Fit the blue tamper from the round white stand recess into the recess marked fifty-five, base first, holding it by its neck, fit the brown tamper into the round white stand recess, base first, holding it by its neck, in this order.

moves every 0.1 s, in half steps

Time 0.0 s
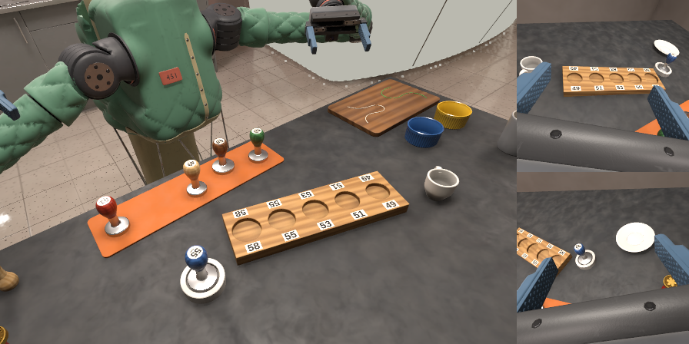C541 R411551328576544452446501416110e295627368 L548567426502531405400499498110e600602579

R500496503 L500498503
hold
L498498499
L497498495500500503500
L495500488
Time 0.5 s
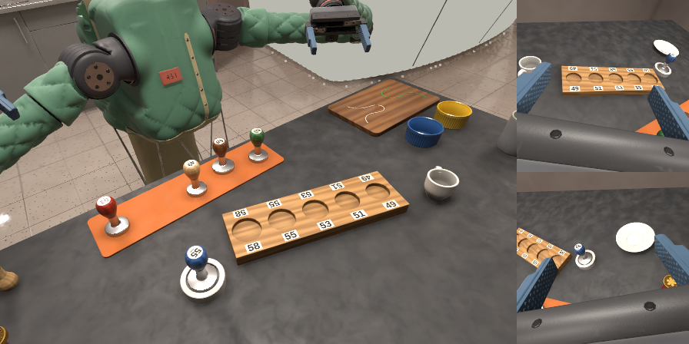C541 R411551328576544452446501416110e295627368 L548567424501531405400498498110e601602578

L491500479500502506500e508502472
L488502471500502506500e508498460
L487502466500502506500e509498455
L484504460502502507500e510500445
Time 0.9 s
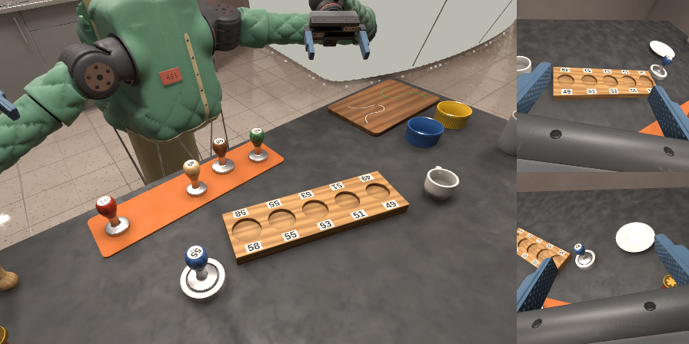C541 R411551328576544452446501416110e295627368 L545568417499532405400494500110e602602571

L479504453502502510500e509496437
L473506448502502510500e508496428
L470506443502502510500e508496423
R499498504 L465508439504502508500e508492420
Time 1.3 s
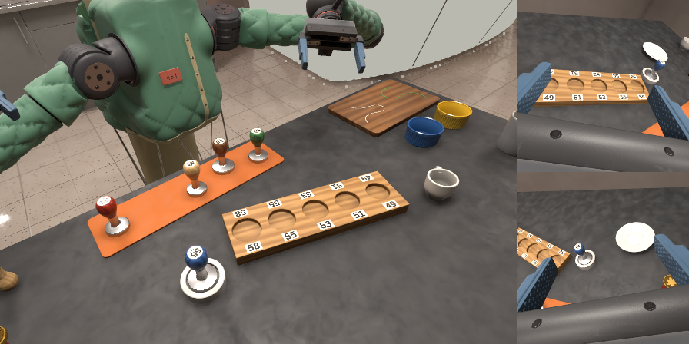C541 R411552328575544452446501416110e295627368 L539570405495534406401487501110e604600557

L461510435505502510500e503482410
L452512430506502508500e502480405
L449514428506502508500e497478401
L441516424506504508500e494474398
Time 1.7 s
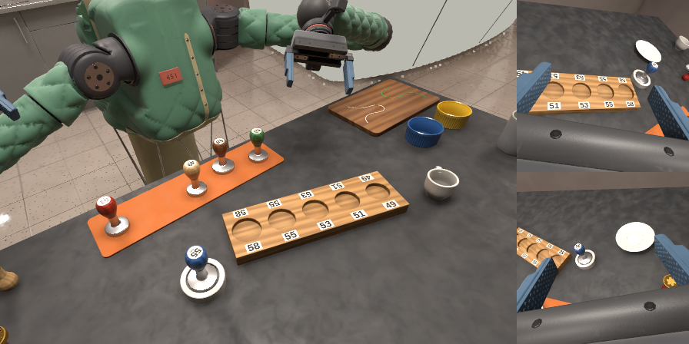C541 R411552328575544452446501416110e295627368 L529573390491538408402481502110e604596538

L440518426508502506500e492468401
L436520427507502504500e484466395
L429522426509500502500e481460392
L427526428509500502500e476458393
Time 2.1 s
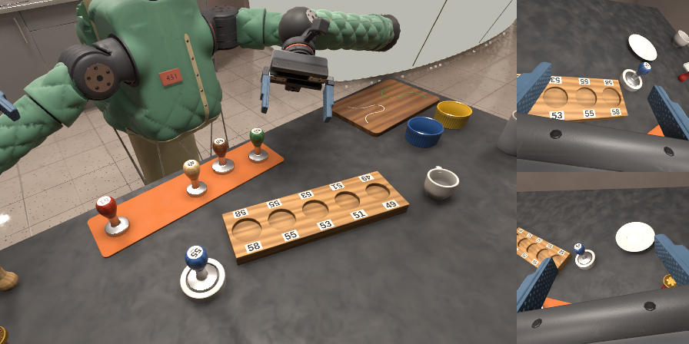C541 R411552328575544452446501416110e295627368 L515578373489543410402478501110e602588517

L426526429508500499500e472450397
L426532432508500499500e464452397
L428532436508498496500e462448402
L429530442507498495500e458444407
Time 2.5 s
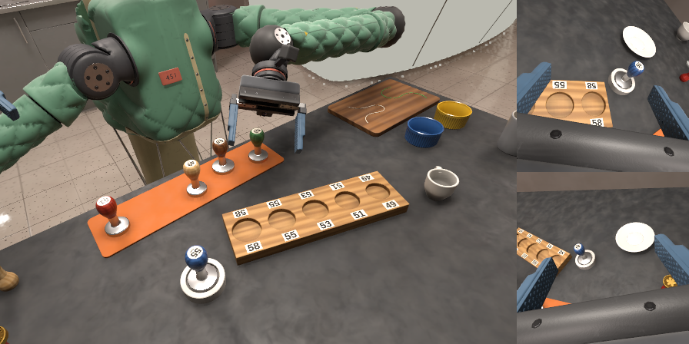C541 R411552328575544452446501416110e295626368 L500585358490548413402480499110e595577497

L430536446508498494500e454452409
L436534449508498494500e450450413
L441534452506498492500e448450419
L444532458504496493500e446448425
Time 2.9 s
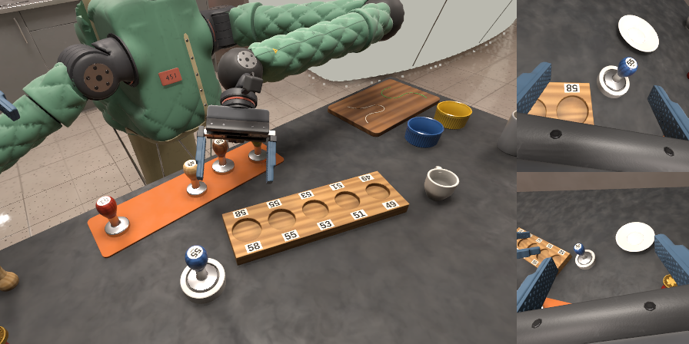C541 R410552328575544452446501416110e295626368 L487593347494553416401484497110e585565480

L449532462502496491500e444454429
L453532466503496490500e445460432
L460528466503496490500e445460438
L465526470502496491500e447464445
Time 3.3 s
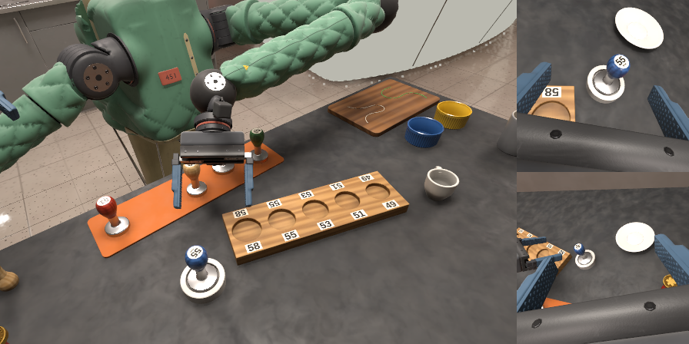C541 R410551328576544452446501416110e295626368 L478600339500555417401491494110e575555467

L469524474499496492500e449468452
L476520479499498492500e454472458
L480518483501498493500e457472464
L483514486501498493500e462478468
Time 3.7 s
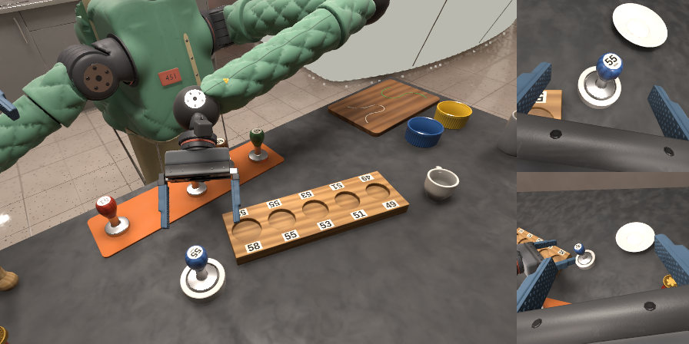C541 R410551328576544452446501416110e295626368 L473605334505555417400497492110e566548459

L486512488500498494500e468490470
L489508491498498496500e474494475
L493504496500498497500e480498480
Le488502487
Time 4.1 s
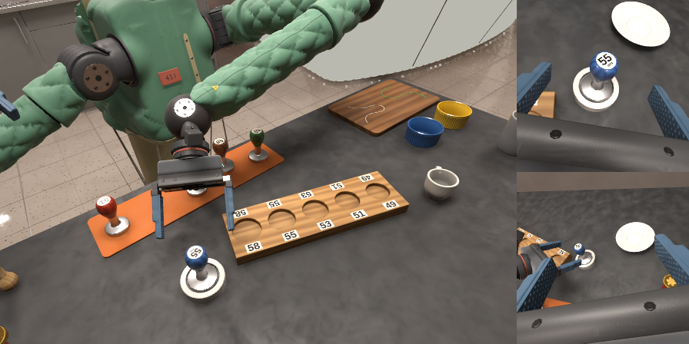C541 R411552328576544452446501416110e295626368 L471607332508555417400500491110e561545456

L499498502
hold
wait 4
L500494506
hold
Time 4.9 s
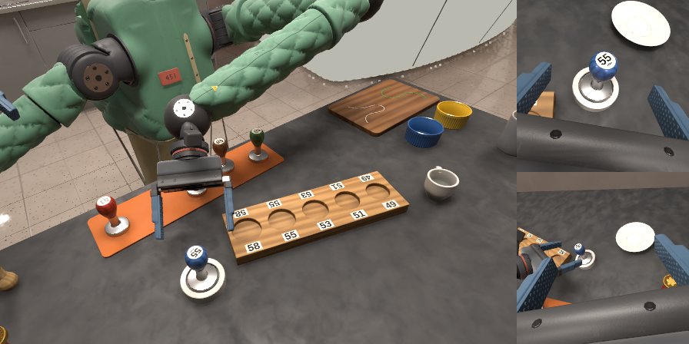C541 R410552328576544452446501416110e295626368 L470607332508555417400500490110e561545455

L500494506
hold
hold
L500510494498500499460
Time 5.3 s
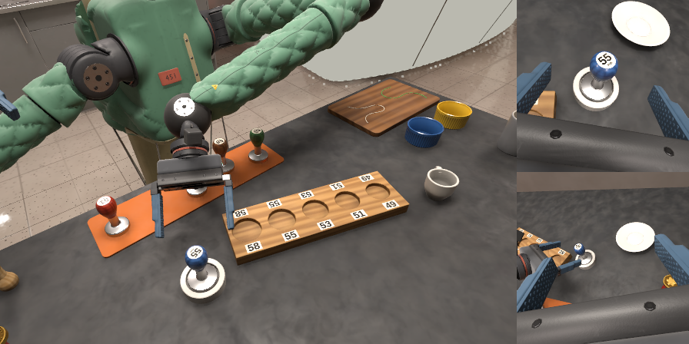C541 R411551328576544452446501416110e295626368 L471607332508555417400500490110e561545456

L502526486498500499460
L502544476500500500460
L503552469500500500470
L502554470
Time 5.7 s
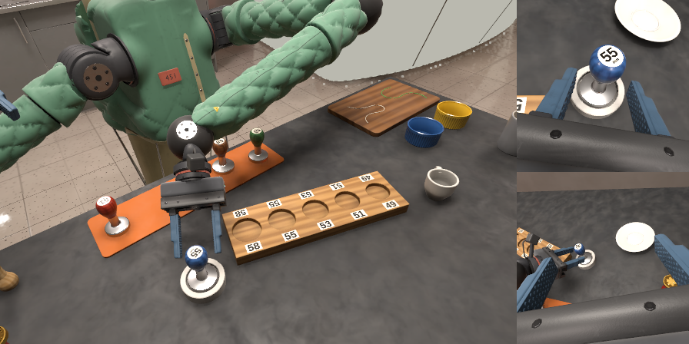C541 R411552328576544452446501416110e295626368 L471618326508555417400500490057e559551452

L502542476498500499495
L502528486
L501518493
L500506497
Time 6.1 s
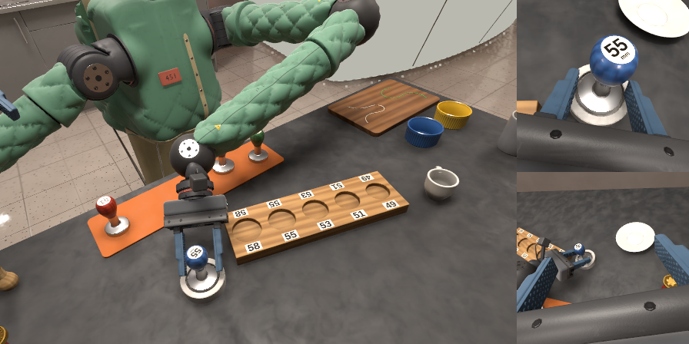C541 R411551328576544452446501416110e295626368 L471624323508554417400501490052e558556449

hold
hold
L500496503499500502460
L500496503499500502460
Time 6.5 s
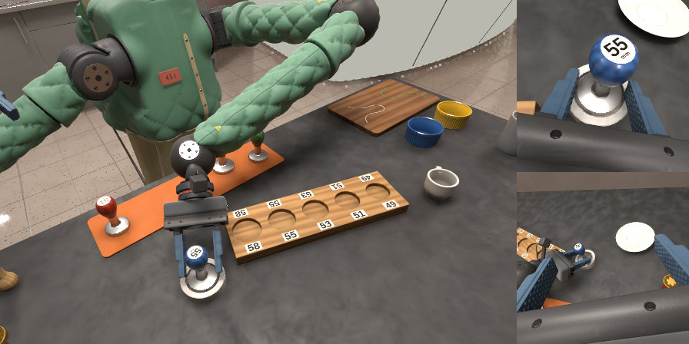C541 R410552328576544452446501416110e295626368 L471624322508554416400500490049e558557448

L500496503500500500460
L500496503500500500461
hold
hold
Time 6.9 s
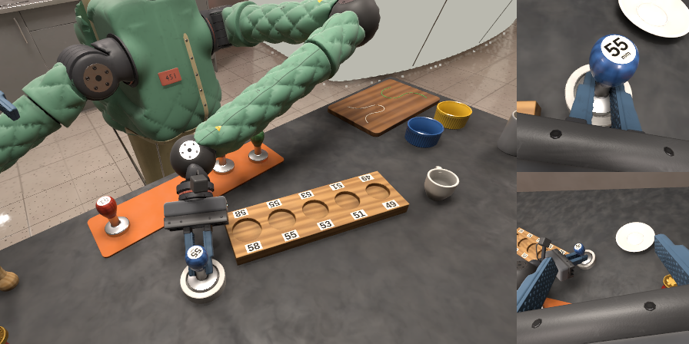C541 R410552328576544452446501416110e295626368 L471624322508554416400500491017e558557449

hold
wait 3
L500488503
L500476503
L500462506
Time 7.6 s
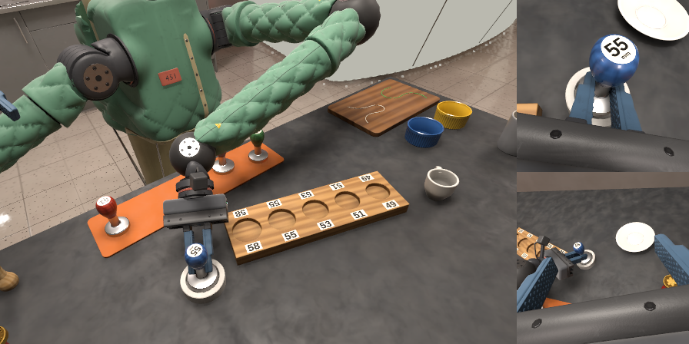C541 R411552328576544452446501416110e295626368 L472621322508555417400500490017e558556449

L505456510498498499500
L526456525498494499500
L550460543500490500500
L573468556500486500500e538480545
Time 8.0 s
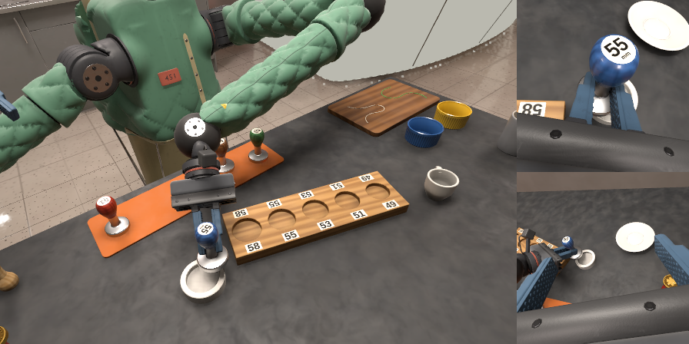C541 R410552328576544452446501416110e295626368 L478614328512554417401500485017e562550454

L578476563500482500500e540482549
R500496503 L582484567500480500500e541488551
L582490567500480500500e541496551
L584496568500480500500e541498553
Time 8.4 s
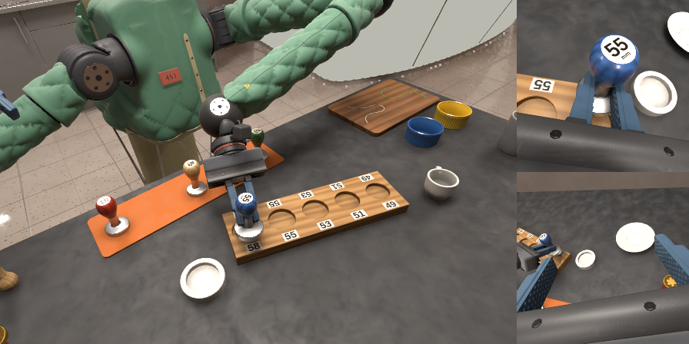C541 R411551328576544452446501416110e295626368 L495611342524554420404500472017e571546466

L581502566500482500500e538504551
L567508554498486499500e533510541
L555514544498490499500e527516530
L531522529500494500500e517520514
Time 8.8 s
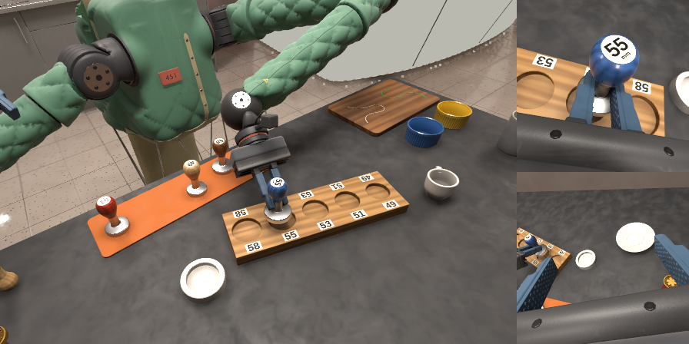C541 R411551329576544452446501416110e295626368 L508614352531554422407500464017e579547477

L515520516e507516504
L506510508
hold
hold
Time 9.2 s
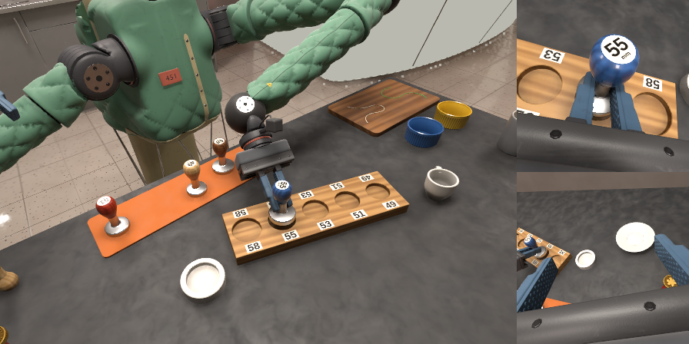C541 R411551328576544452446501416110e295626368 L510617353531554422407500463017e580548478

hold
hold
L499500502
L499506502
L499508504
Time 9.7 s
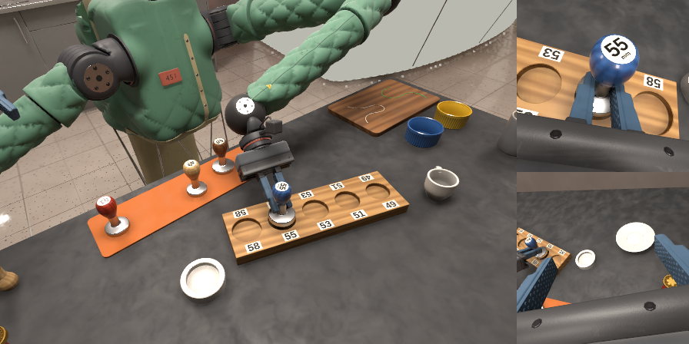C541 R411551328576544452446501416110e295626368 L510618353531554422407500463017e580549478

L499506504
L500506503
L500508503
L500508503
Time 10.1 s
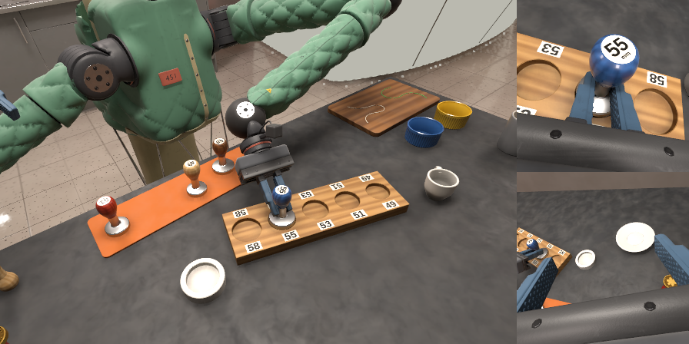C541 R411551328576544452446501416110e295626368 L510620353531554422407500463017e580551478

L499508504
L500506503
L500506503
L500502503
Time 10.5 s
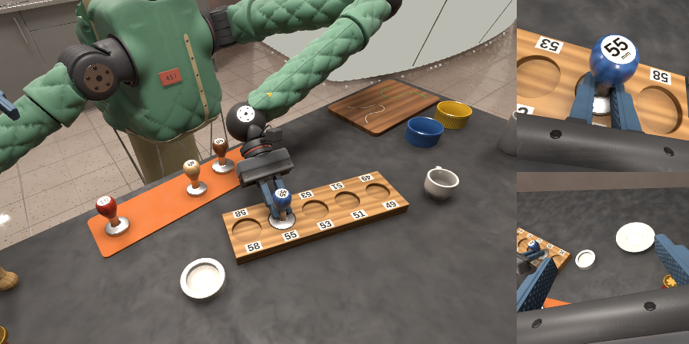C541 R411551328576544452446501416110e295626368 L510622353531554422407500463017e581552477

hold
hold
L500496503
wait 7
L500496503500500500531
hold
